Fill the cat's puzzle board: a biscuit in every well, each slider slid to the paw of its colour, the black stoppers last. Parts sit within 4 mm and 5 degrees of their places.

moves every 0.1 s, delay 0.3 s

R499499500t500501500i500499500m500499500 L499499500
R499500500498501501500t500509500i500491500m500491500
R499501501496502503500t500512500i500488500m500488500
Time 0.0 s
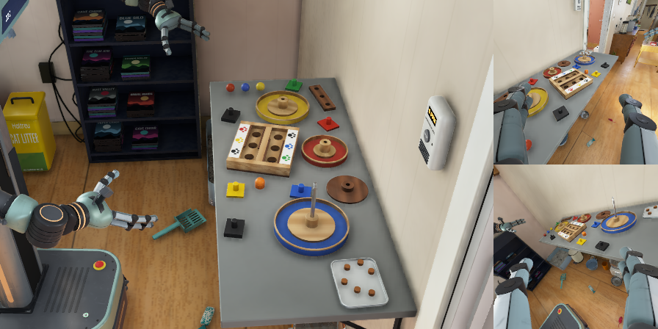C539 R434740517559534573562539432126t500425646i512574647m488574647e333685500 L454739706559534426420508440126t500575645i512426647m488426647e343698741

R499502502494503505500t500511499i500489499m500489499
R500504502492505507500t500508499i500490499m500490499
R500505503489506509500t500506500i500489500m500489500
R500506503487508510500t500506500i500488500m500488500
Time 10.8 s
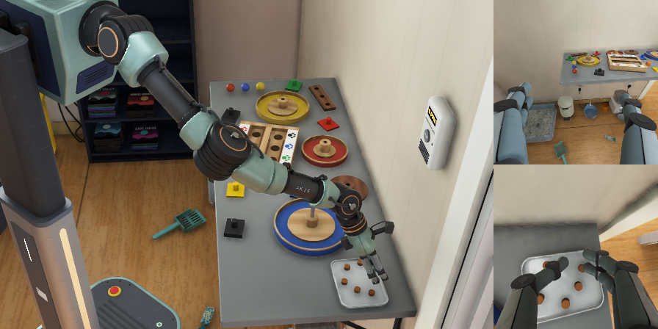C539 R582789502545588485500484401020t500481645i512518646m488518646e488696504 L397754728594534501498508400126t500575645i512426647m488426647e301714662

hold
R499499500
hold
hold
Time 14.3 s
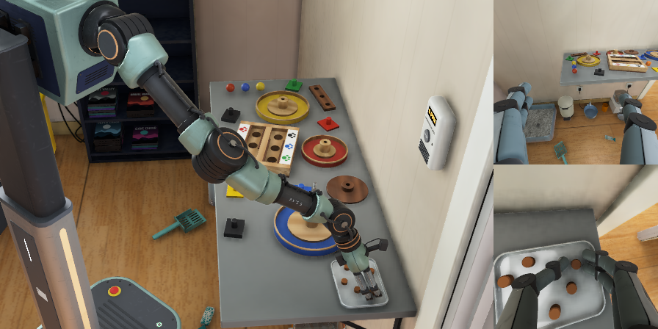C539 R579798498545588483496483402017t500483645i512516647m488516647e487702509 L397754728594534501498508400126t500575645i512426647m488426647e301713662

Rt500499500i500495500m500501500
Rt500499500i500495500m500501500
Ri500495500
Rt500501500i500500499m500498500
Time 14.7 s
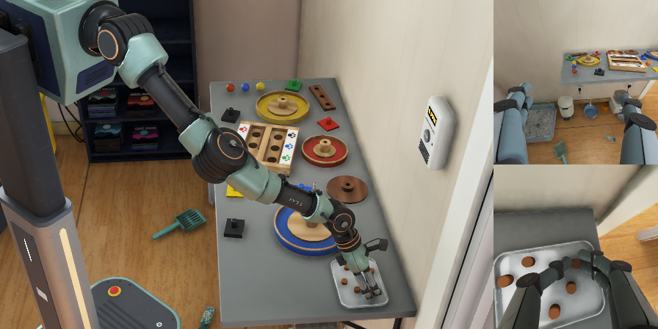C539 R579797498545588483496483402009t500486646i512511647m488513647e487702509 L397754728594534501498508400126t500575645i512426647m488426647e301713662

Rt500504499i500499499m500496499
hold
Rt500504499
Ri500499500m500496499
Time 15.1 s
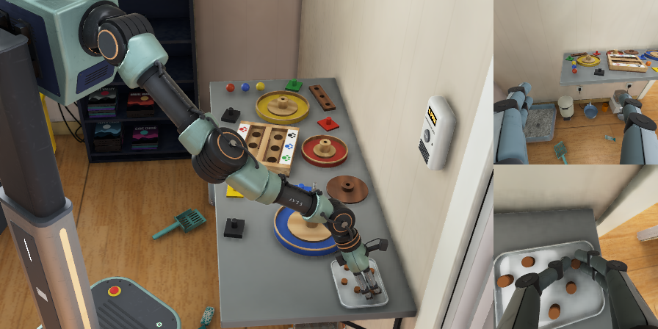C539 R579797498545588483496483402008t500485646i512507646m488514647e487702509 L397754728594534501498508400126t500575645i512426647m488426647e301713662

hold
Rm500495498
R499494500
R500485500
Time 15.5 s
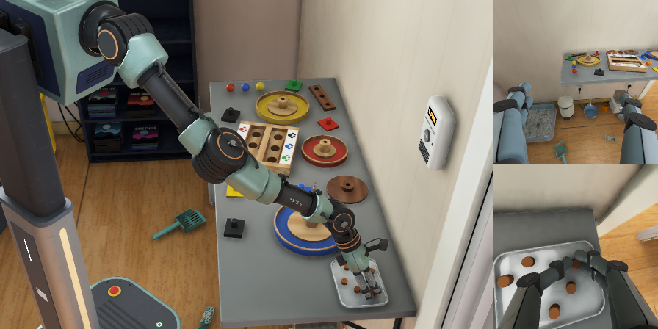C539 R579797498545588483496483402006t500487645i512506646m488513647e487702509 L397754728594534501498508400126t500575645i512426647m488426647e301713662

R499474506
R498468516500499500500
R496467529501497500500
R494469541501496501500
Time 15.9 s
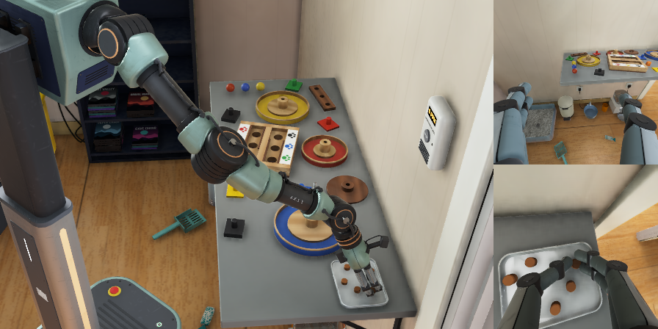C539 R579794498545588483496483402006t500486646i512506646m488513647e486700507 L397754728594534501498508400126t500575645i512426647m488426647e301713662

R492473549501495501500
R493477553501495501500
R492481554501494501500
R491484554502494501500
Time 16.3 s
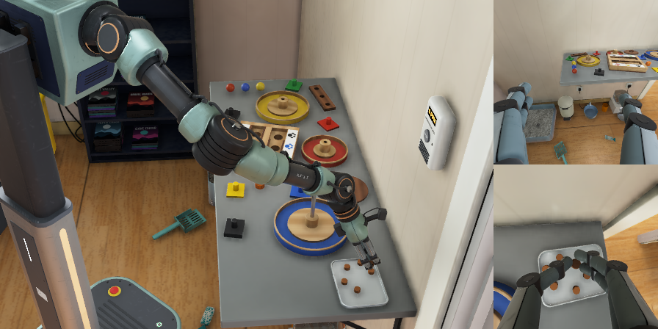C539 R578781511545588485500483401006t500486646i512506646m488513647e489687498 L397754728594534501498508400126t500575645i512426647m488426647e301714662

R489485555502494501500
R488487553502495501500
R486489555501495500500
R484491554501495500500
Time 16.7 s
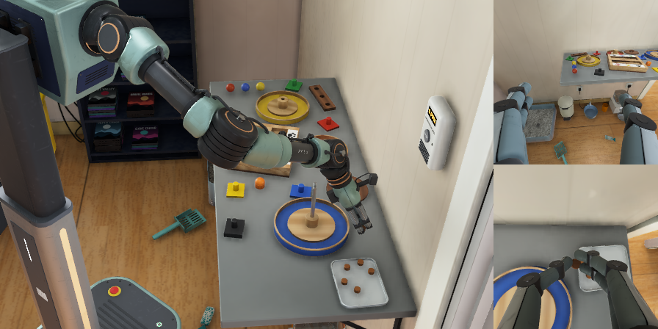C539 R575774533545589490508485401006t500486646i512506646m488513647e491683499 L397754728594534501498508400126t500575645i512426647m488426647e301713662

R481493554501495500500
R479495551501495500500
R476498550502496500500
R474499549502497500500
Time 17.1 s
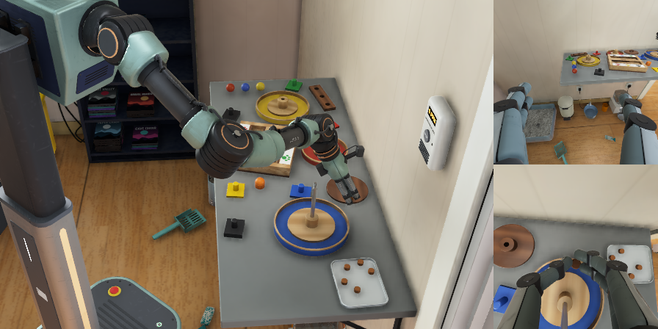C539 R570770556545589495515487402006t500486646i512506646m488513647e489694504 L397754728594534501498508400126t500575645i512426647m488426647e301713662

R471501549501497500500
R468503548500497499500
R467505546500497499500
R465506544501497499500
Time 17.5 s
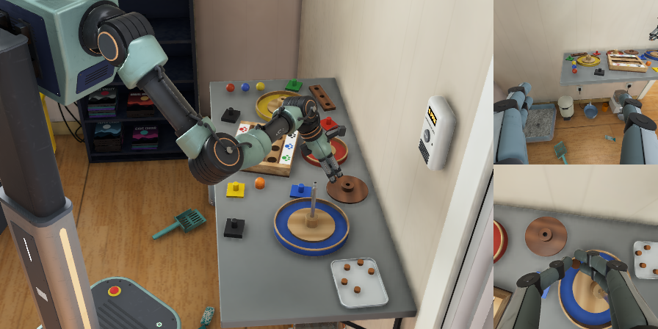C539 R560770578545589499520489403006t500486646i512506646m488513647e484709515 L397754728594534501498508400126t500575645i512426647m488426647e301713662

R464507544
R464509542500498499500
R463510542500498499500
R463512540500498499500
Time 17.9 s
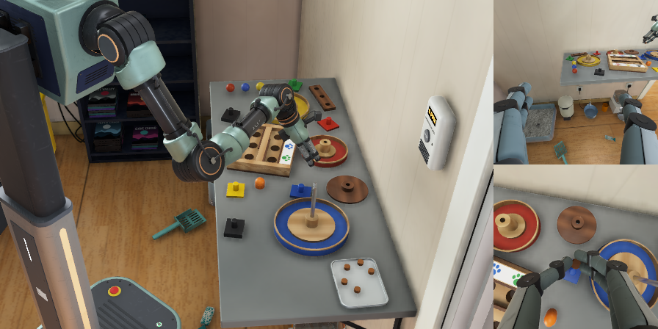C539 R547772597546589501524489404006t500486646i512506646m488513647e473724531 L397754728594534501498508400126t500575645i512426647m488426647e301713662

R465513536
R469513532500499499500
R475514525500499500500
R480515519500499500500
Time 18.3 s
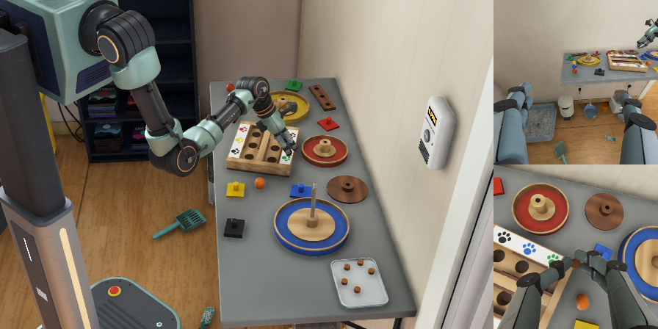C539 R532777615547588502526488404006t500486646i512506646m488513647e457733549 L397754728594534501498508400126t500575645i512426647m488426647e301713662

R487515512
R493514507
R497509502
R499504500
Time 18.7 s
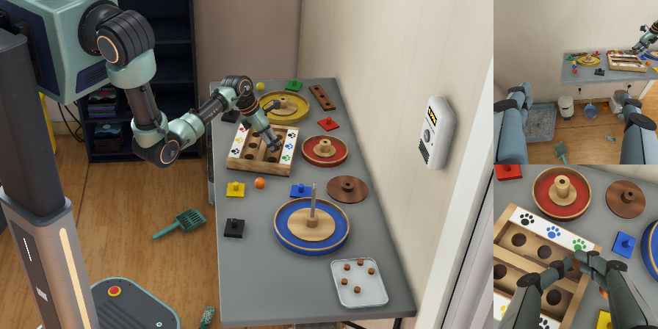C539 R522783625548588502527487405006t500486646i512506646m488513647e445735561 L397754728594534501498508400126t500575645i512426647m488426647e301713662

hold
hold
hold
hold
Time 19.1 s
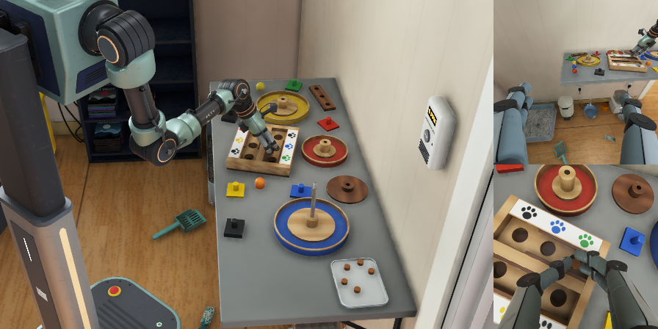C539 R521786627548588502527487405006t500486646i512506646m488513647e443735563 L397754728594534501498508400126t500575645i512426647m488426647e301713662

hold
hold
R501500498
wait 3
R502506498m500497499
R503512498
R502513498
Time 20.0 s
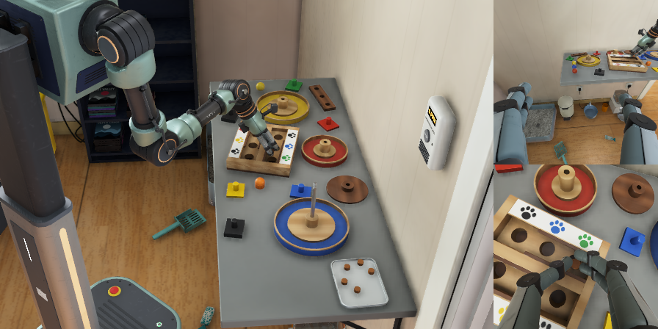C539 R521786626548588502527488405006t500486646i512506646m488513647e443735563 L397754728594534501498508400126t500575645i512426647m488426647e301713662

R501510498
R500506498500500499500
hold
hold
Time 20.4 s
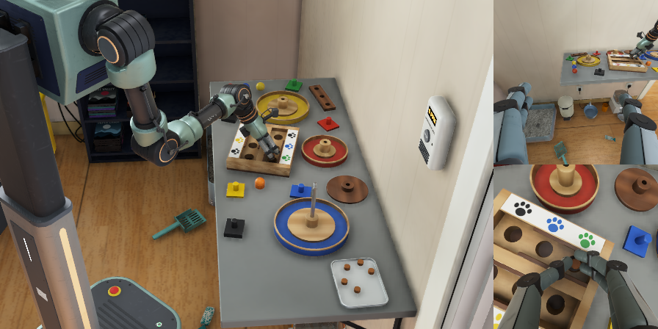C539 R522791626548588502527488405006t500487646i512506646m488513647e444735563 L397754728594534501498508400126t500575645i512426647m488426647e301713662

hold
Rt500502499m500498499
R501499499t500501500m500499500
Rt500498500i500502500m500501500
Rt500497500i500503500m500503500
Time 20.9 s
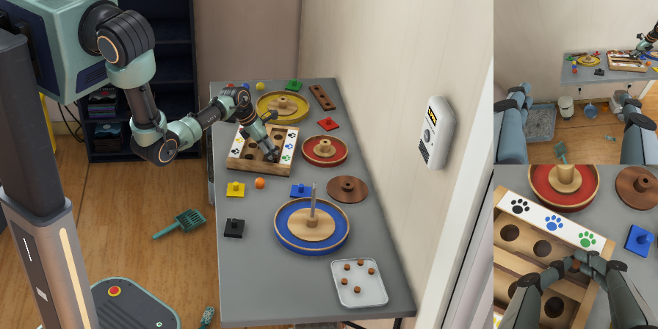C539 R522792626549587502527487405006t500487646i512506646m488513647e444735563 L397754728594534501498508400126t500575645i512426647m488426647e301713662

Rt500496500i500505500m500504500
Rt500495500i500509501m500505500
R500499499t500497500i500509501m500503500
hold
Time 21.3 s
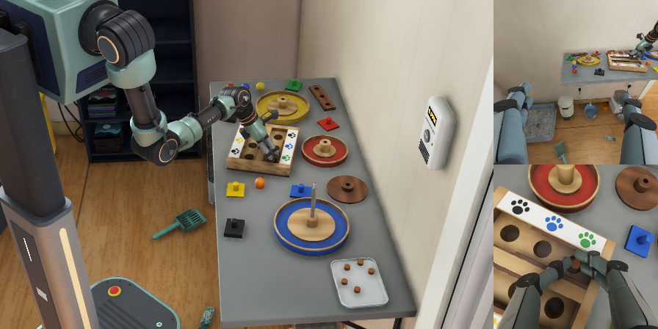C539 R522792626548587502527487405009t500485646i512507646m488514647e444735563 L397754728594534501498508400126t500575645i512426647m488426647e301713662

hold
Ri500502500m500499500
hold
hold
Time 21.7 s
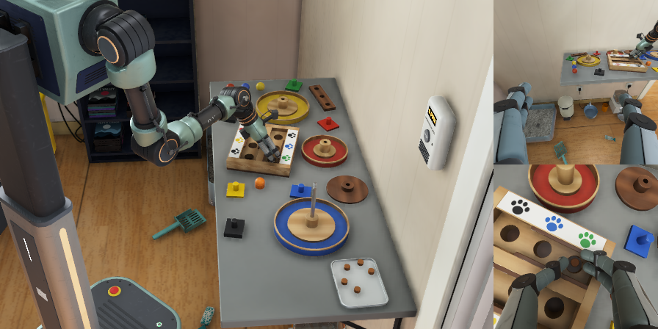C539 R522792626548587502527487405019t500481646i512516647m488519647e444735563 L397754728594534501498508400126t500575645i512426647m488426647e301713662

R500490498i500501500m500500499
R502480497
R508472490
R517470482500501501500m500501500
R526473473500502502500
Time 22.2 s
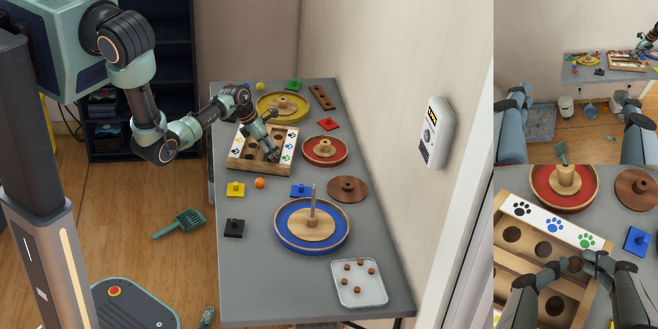C539 R522789626549587502527487405020t500481646i512518647m488518647e444735563 L397754728594534501498508400126t500575645i512426647m488426647e301713662

R534477466501503502500
R538481460501503501500
R537485458501503501500
R537488457501504501500
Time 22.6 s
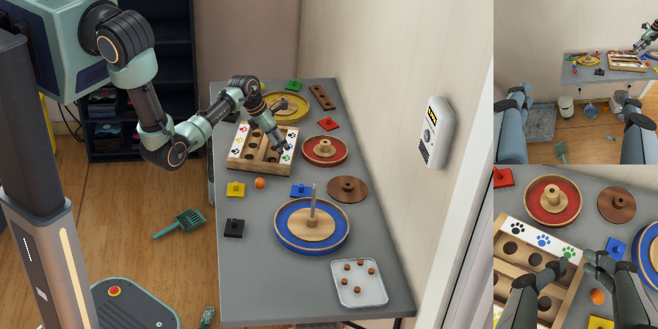C539 R530778618547588502526488404020t500481646i512519647m488518646e450735557 L396754728594534501498508400126t500575645i512426647m488426647e301713662

R535491458500504502500
R536492456500505502500
R534493455500505501500
R532494454500505501500
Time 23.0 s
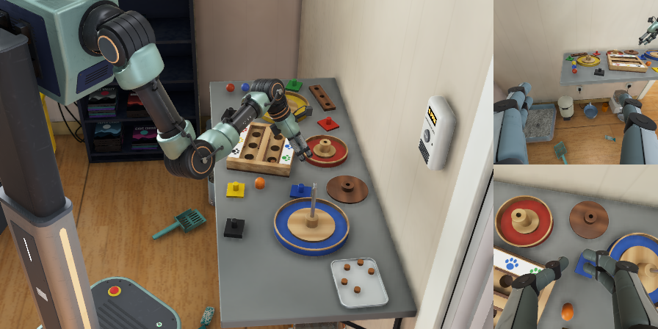C539 R545773601546589501521490403021t500481646i512519647m488518646e467729541 L397754728594534501498508400126t500575645i512426647m488426647e301713662

R530495451500505501500
R527497451500506501500
R524499448500507501500
R520501447499508500500
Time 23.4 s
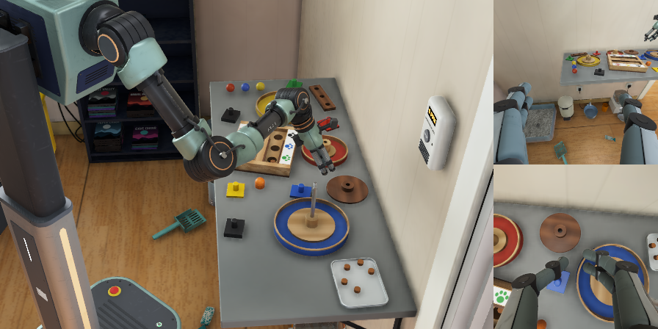C539 R559770583544590497515490402021t500481646i512519647m488518646e480718525 L397754728594534501498508400126t500575645i512426647m488426647e301713662

R516502446499508500500
R512505446499508500500
R509506446499509500500
R507508445498510500500
